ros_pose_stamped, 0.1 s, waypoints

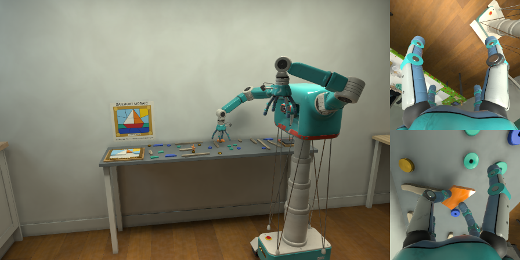R 402 -554 71, -1 -2 -100, 55 83 -2, 23, tips 0 -18 123, 76 0 122, 0 19 123, -75 0 122. L 389 429 484, 0 0 -100, 0 -100 0, 126, tips 0 73 123, 73 0 123, 0 -73 123, -73 0 123. Base. Camera 976 1573 738, -16 -95 -26, -99 17 -2
right_pose: {position: {x: 0.4024, y: -0.5544, z: 0.0706}, orientation: {x: -0.287, y: -0.958, z: 0.009, w: 0.002}}
right_gripper: {position: 0.0235}
right_thumb: {thumb_x: 0.0000, thumb_y: -0.0178, thumb_z: 0.1229}
right_index: {index_x: 0.0759, index_y: 0.0000, index_z: 0.1218}
right_middle: {middle_x: 0.0000, middle_y: 0.0191, middle_z: 0.1230}
right_ring: {ring_x: -0.0753, ring_y: 0.0000, ring_z: 0.1220}
left_pose: {position: {x: 0.3892, y: 0.4288, z: 0.4844}, orientation: {x: 1.000, y: 0.000, z: -0.001, w: 0.000}}
left_gripper: {position: 0.1261}
left_thumb: {thumb_x: 0.0000, thumb_y: 0.0727, thumb_z: 0.1231}
left_index: {index_x: 0.0728, index_y: 0.0000, index_z: 0.1231}
left_middle: {middle_x: 0.0000, middle_y: -0.0728, middle_z: 0.1231}
left_ring: {ring_x: -0.0728, ring_y: 0.0000, ring_z: 0.1231}
base: {forward: 0.0000, left: 0.0000, turn_left: 0.000}

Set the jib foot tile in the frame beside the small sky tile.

right_pose: {position: {x: 0.4036, y: -0.5683, z: 0.0704}, orientation: {x: -0.166, y: -0.986, z: 0.008, w: 0.002}}
right_gripper: {position: 0.0091}
right_thumb: {thumb_x: 0.0000, thumb_y: -0.0071, thumb_z: 0.1177}
right_index: {index_x: 0.0764, index_y: 0.0000, index_z: 0.1214}
right_middle: {middle_x: 0.0000, middle_y: 0.0029, middle_z: 0.1149}
right_ring: {ring_x: -0.0749, ring_y: 0.0000, ring_z: 0.1223}
left_pose: {position: {x: 0.3890, y: 0.4281, z: 0.4849}, orientation: {x: 1.000, y: 0.000, z: 0.000, w: 0.000}}
base: {forward: 0.0005, left: 0.0000, turn_left: -0.001}
